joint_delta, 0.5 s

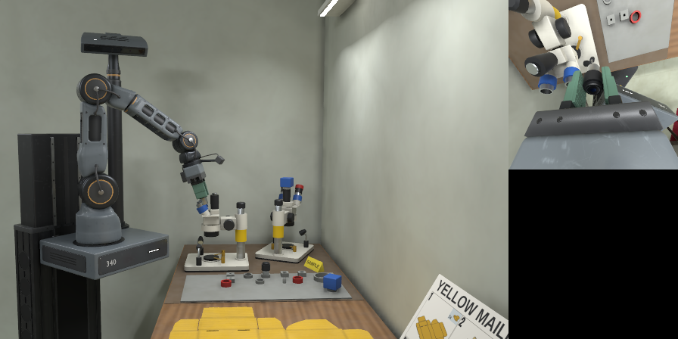R joints -61 -7 133 -14 40 38, 248 287 1082, 26 16 -95, 55 -84 0, 28. Torso joints 546. Base. Camera 1295 -915 1306, -56 82 -9, 82 57 1

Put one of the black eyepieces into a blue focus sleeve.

R249450529298510820472 B500500500
